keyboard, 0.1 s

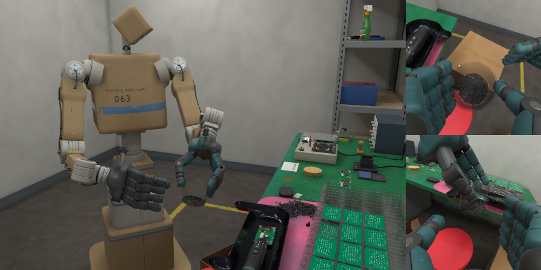R -145 484 1075, 97 22 -7, -3 -18 -98, 113, tips 0 -71 181, 43 68 183, 14 68 183, -14 68 183, -43 68 183. L -22 465 1080, -22 70 -68, -98 -16 14, 76, tips 0 52 180, 43 -49 183, 14 -50 184, -14 -49 183, -43 -49 183. Camera 623, 0 26 96, 100 0 0

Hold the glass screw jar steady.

R> d5 f1 w2 i1 e2 l1 L> x15
